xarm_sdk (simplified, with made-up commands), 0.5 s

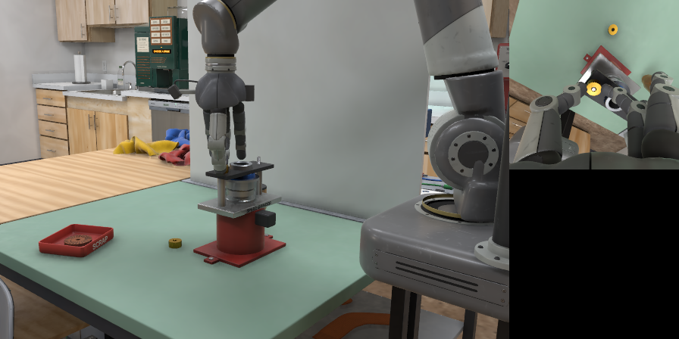R 501 109 205, 0 0 -100, 61 -79 0, 23, tips 0 -25 176, 30 105 172, 0 22 178, -30 102 174. Camera -218 831 415, 64 -74 -22, -75 -66 1
arm.set_servo_cartesian([500.8, 108.9, 205.3, 180.0, 0.2, 37.4])
arm.set_gripper_position(130)
arm.move_thumb(0.0, -24.5, 176.2)
arm.move_index(30.3, 105.4, 172.0)
arm.move_middle(0.0, 22.0, 177.6)
arm.move_ring(-30.3, 101.6, 174.0)

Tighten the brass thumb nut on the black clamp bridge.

arm.set_servo_cartesian([501.5, 108.7, 206.0, 179.9, 0.1, 67.2])
arm.set_gripper_position(177)
arm.move_thumb(0.0, -28.5, 175.3)
arm.move_index(30.3, 112.3, 167.1)
arm.move_middle(0.0, 26.0, 177.6)
arm.move_ring(-30.3, 108.4, 169.2)
